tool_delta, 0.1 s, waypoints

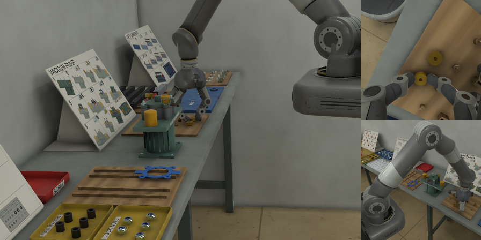R 13 508 1844, 1 100 0, -95 1 -30, 20, tips 0 -23 176, 30 108 169, 0 20 178, -30 108 169. Base. Camera 541, -2 27 96, 100 6 0

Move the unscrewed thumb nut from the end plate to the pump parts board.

R500501501500500500510t500494500i500500500m500506500r500500500 B500500500
